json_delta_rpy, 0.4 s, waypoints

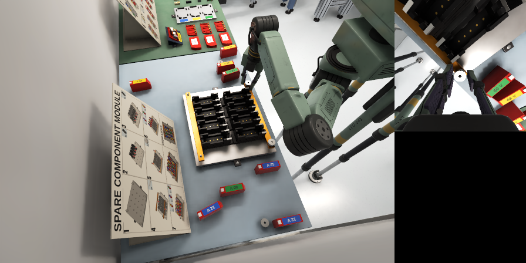R 493 -111 925, 1 0 -100, 76 -65 1, 30. Base. Camera 805 451 1596, -8 -48 -87, -98 19 -2

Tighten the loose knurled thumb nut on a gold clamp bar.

{"arm": {"position": {"x": 0.1, "y": -0.1, "z": 0.8}, "rotation": {"roll": 0.0, "pitch": 0.1, "yaw": 37.9}}}
